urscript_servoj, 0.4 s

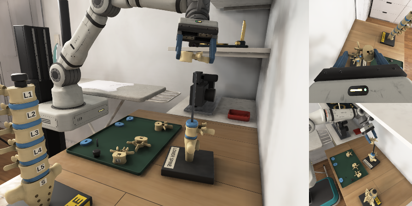R joints 0 36 64 -47 72 -101, 739 -159 1139, 18 -70 -69, -93 -34 10, 77. Torso joints 455. Camera 875 -694 1163, -41 87 -28, 90 43 1
servoj([0.0056, 0.6369, 1.1155, -0.8198, 1.2596, -1.7584])
rq_move(76)
set_torso([0.455])

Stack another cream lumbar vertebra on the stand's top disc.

servoj([0.0416, 0.8167, 0.7929, -0.7191, 1.4103, -1.6960])
rq_move(82)
